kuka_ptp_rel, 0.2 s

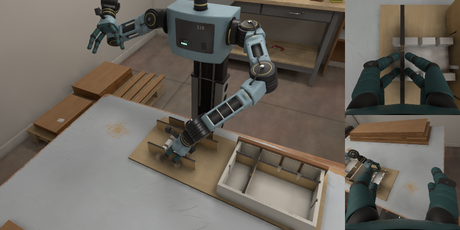R joints 16 61 28 140 -95 87 -61, 424 -259 399, 74 39 -56, 36 -92 -17, 112, tips 19 -66 131, 19 66 131, -19 66 131, -19 -66 131. L joints 82 35 -104 69 -59 56 -160, 561 119 61, 0 -51 -86, -100 1 0, 9, tips 19 12 131, 19 -13 131, -19 -12 131, -19 13 131. Torso joints 786. Base. Camera 1123 490 871, -63 -40 -66, -50 87 -5

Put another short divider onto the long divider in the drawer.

L: PTP_REL {A1 -0.01, A2 -0.02, A3 0.01, A4 -0.05, A5 0.01, A6 0.02, A7 -0.02}
L: GRIP(1.8)
L: SET_thumb({thumb_x 0.0, thumb_y -2.6, thumb_z -0.1})
L: SET_index({index_x 0.0, index_y 1.5, index_z 0.0})
L: SET_middle({middle_x 0.0, middle_y 1.5, middle_z 0.0})
L: SET_ring({ring_x 0.0, ring_y -1.5, ring_z 0.0})
